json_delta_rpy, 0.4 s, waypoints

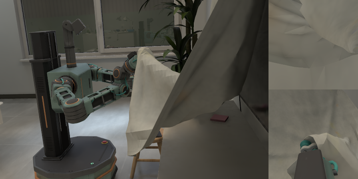R 585 -412 971, 74 -35 57, -43 -90 0, 40. L 773 -232 625, 81 -55 -18, -15 -50 85, 40. Camera 727 -1664 1114, -16 96 -24, 99 15 -6

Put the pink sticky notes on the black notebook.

{"right": {"position": {"x": -0.4, "y": 0.2, "z": 0.5}, "rotation": {"roll": -0.1, "pitch": 0.0, "yaw": 0.0}}, "left": {"position": {"x": 28.9, "y": 18.3, "z": 17.3}, "rotation": {"roll": -1.5, "pitch": -2.6, "yaw": 1.8}}}
